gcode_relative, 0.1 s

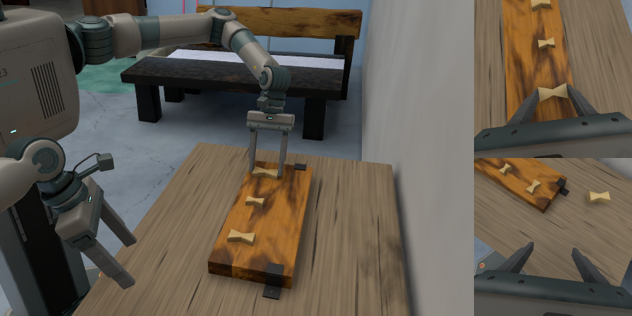R 508 -123 128, 30 27 -91, 67 -74 0, 100. L 535 390 56, 11 -36 -93, -96 -28 0, 73. Base. Camera 986 -483 684, -46 73 -51, 85 52 -2

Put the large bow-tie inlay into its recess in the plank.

T2 G91 G1 X-0.2 Y-0.2 Z1.1 A0.3 B0.0 C0.0 S58.7
